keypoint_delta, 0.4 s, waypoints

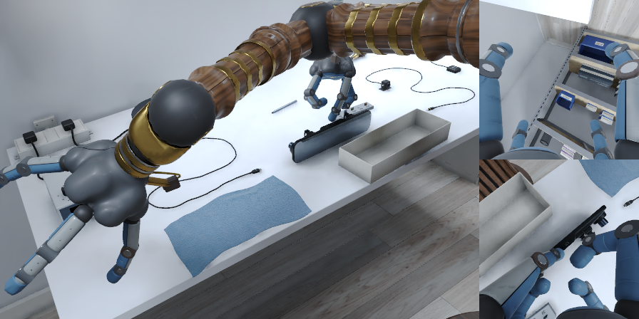R 212 618 1089, -8 84 -53, -63 37 68, 15, tips 0 0 178, 34 0 132, 0 34 132, -34 0 132. L -307 431 473, -76 64 1, 64 76 -16, 195, tips 0 110 179, 110 0 179, 0 -110 179, -110 0 179. Camera 712, -5 57 82, 100 8 0

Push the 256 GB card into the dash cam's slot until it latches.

R500501500504499498498503504t500500500i500500501m500500500r500500500
